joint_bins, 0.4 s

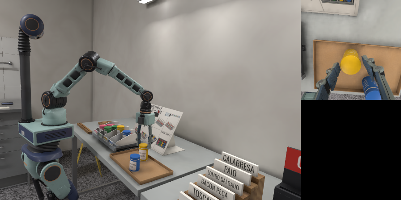R joints 78 45 33 87 -28 56 -44, 341 -462 962, 0 0 -100, 13 -99 0, 64. Torso joints 406. Base. Camera -477 -1231 1382, 74 66 -14, 67 -74 5

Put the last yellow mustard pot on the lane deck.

128 128 128 128 128 128 128 92 128 128 128 128
